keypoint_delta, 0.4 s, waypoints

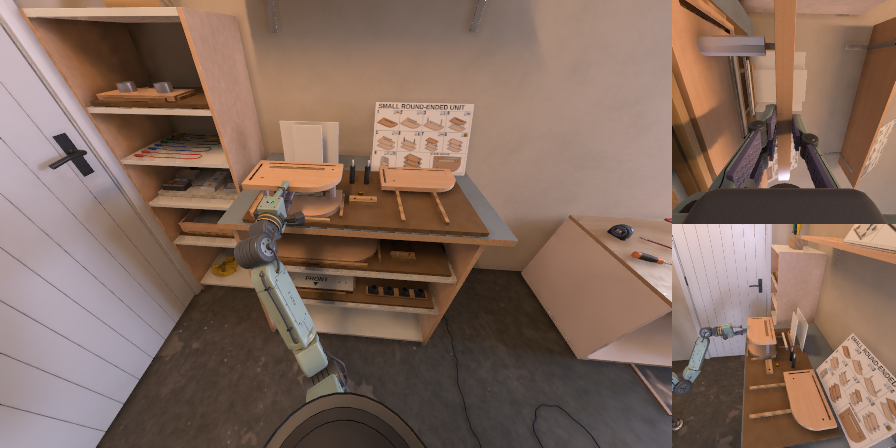R -153 355 587, 10 -4 99, 0 -100 -4, 18. Base. Head 5 40. Camera 488, 0 64 77, 100 0 0

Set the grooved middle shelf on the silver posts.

R500511500501478500501513501 B500500500
